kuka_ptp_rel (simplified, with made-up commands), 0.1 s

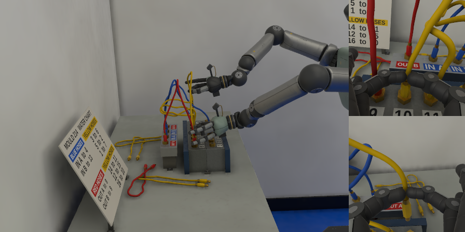R joints 116 27 -126 95 -26 -49 -127, 807 -136 259, 98 0 -20, 0 -100 0, 0, tips 0 -11 130, 23 77 145, 0 6 132, -23 83 144. L joints 105 25 -131 92 -9 -57 -135, 806 131 152, 98 1 -19, 1 -100 1, 0, tips 0 10 129, 23 -77 145, 0 -8 132, -23 -77 145. Torso joints 622. Base. Camera 833 1755 726, 3 -95 -30, -100 -1 -5

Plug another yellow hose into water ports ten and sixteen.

R: SET_thumb({thumb_x 0.0, thumb_y 1.0, thumb_z -1.0})
R: SET_middle({middle_x 0.0, middle_y -0.5, middle_z -1.0})
